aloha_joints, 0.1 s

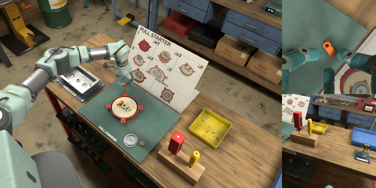R joints -23 36 67 126 -89 88 -131, 315 -409 312, 79 60 -12, 52 -76 -38, 142, tips 0 -82 147, 71 41 147, -71 41 147. L joints 69 53 -76 58 -129 90 61, 571 510 51, 10 5 -99, 12 99 6, 30, tips 0 23 147, 20 -12 146, -20 -11 147. Torso joints 451. Base. Camera 251 -227 950, 31 54 -78, 88 -47 3
[1.201, 0.924, -1.318, 1.019, -2.259, 1.576, 1.069, 0.21, 0.000, 0.023, 0.147, 0.020, -0.012, 0.146, -0.020, -0.011, 0.147, -0.397, 0.627, 1.166, 2.204, -1.557, 1.540, -2.292, 1.00, 0.000, -0.082, 0.147, 0.071, 0.041, 0.147, -0.071, 0.041, 0.147, 0.451, 0.000, 0.000, 0.000]

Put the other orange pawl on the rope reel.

[1.229, 0.813, -1.349, 0.749, -2.199, 1.640, 0.875, 0.21, 0.000, 0.023, 0.147, 0.020, -0.012, 0.146, -0.019, -0.011, 0.146, -0.398, 0.626, 1.169, 2.205, -1.555, 1.541, -2.293, 1.00, 0.000, -0.082, 0.147, 0.071, 0.041, 0.147, -0.071, 0.041, 0.147, 0.451, 0.000, 0.000, 0.000]
